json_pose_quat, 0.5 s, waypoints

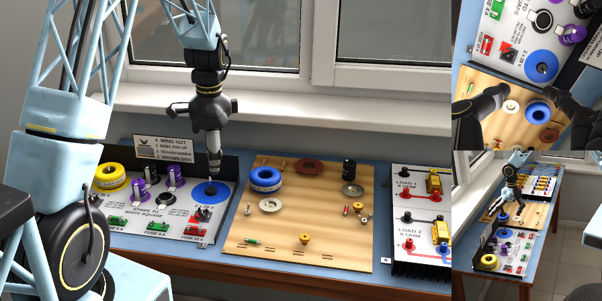R 649 97 139, 1 2 -100, 80 60 2, 54, tips 0 -40 176, 30 124 157, 0 38 178, -30 124 157. Base. Camera -294 -512 841, 73 44 -52, 49 -87 -4
{"arm": {"position": [0.649, 0.097, 0.139], "rotation": [0.001, -0.447, -0.894, -0.010], "gripper": 0.054, "thumb": [0.000, -0.040, 0.176], "index": [0.030, 0.124, 0.157], "middle": [0.000, 0.038, 0.178], "ring": [-0.030, 0.124, 0.157]}, "base": [0.000, 0.000, 0.000]}

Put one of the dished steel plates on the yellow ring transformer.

{"arm": {"position": [0.687, -0.012, 0.130], "rotation": [-0.006, -0.796, -0.605, -0.006], "gripper": 0.055, "thumb": [0.000, -0.040, 0.175]}}
